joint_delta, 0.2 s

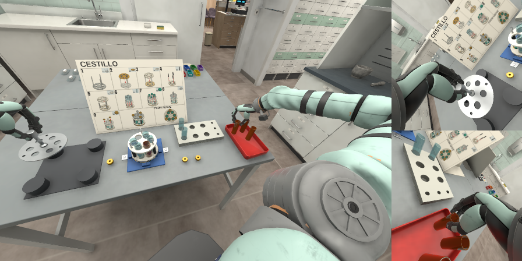R joints 112 127 -127 108 118 -38 -10, 380 -533 80, 0 0 -100, 99 17 0, 19, tips 12 23 104, 20 55 105, 5 56 105. L joints 117 64 -99 100 106 -53 49, 571 118 202, 0 0 -100, -87 50 0, 10, tips 13 -27 104, 21 -49 105, 6 -50 105. Torso joints 221. Base. Camera 140 -53 496, 52 -47 -71, -60 -80 9

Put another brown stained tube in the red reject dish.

R499500499501498502501485t500505499i499497499m500496499 L500500500500501499500490t501490497i498507498m500505498 B500500500
